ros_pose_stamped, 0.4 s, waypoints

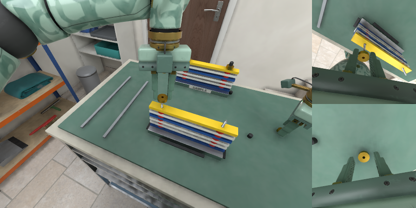R 487 -387 40, 1 0 -100, 74 -67 1, 46. L 440 32 182, -20 -2 -98, 12 -99 0, 26. Base. Head 8 46. Camera 174 11 425, 68 10 -73, 14 -99 0
right_pose: {position: {x: 0.4865, y: -0.3873, z: 0.0402}, orientation: {x: 0.915, y: 0.404, z: 0.003, w: 0.003}}
right_gripper: {position: 0.0456}
left_pose: {position: {x: 0.4401, y: 0.0319, z: 0.1824}, orientation: {x: 0.993, y: 0.061, z: -0.101, w: 0.006}}
left_gripper: {position: 0.0263}
base: {forward: 0.0000, left: 0.0000, turn_left: 0.000}
head: {pan: 0.143, tilt: 0.811}

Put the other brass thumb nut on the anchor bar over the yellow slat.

right_pose: {position: {x: 0.4862, y: -0.3869, z: 0.0275}, orientation: {x: 0.913, y: 0.407, z: 0.007, w: 0.004}}
right_gripper: {position: 0.0156}
left_pose: {position: {x: 0.4461, y: 0.0329, z: 0.1764}, orientation: {x: 0.993, y: 0.061, z: -0.100, w: 0.006}}
left_gripper: {position: 0.0162}
